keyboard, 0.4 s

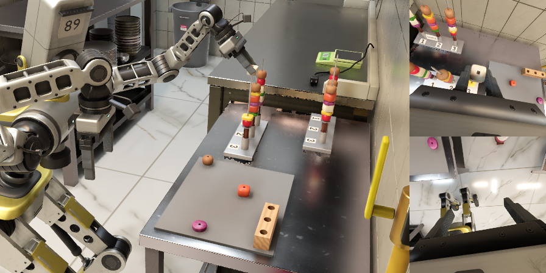R -203 536 902, 0 100 0, -14 0 -99, 110. L 176 505 1454, 68 71 -20, -29 0 -96, 30. Base. Camera 812, 2 46 89, 100 -5 0

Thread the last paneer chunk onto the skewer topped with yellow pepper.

L> f34 x2
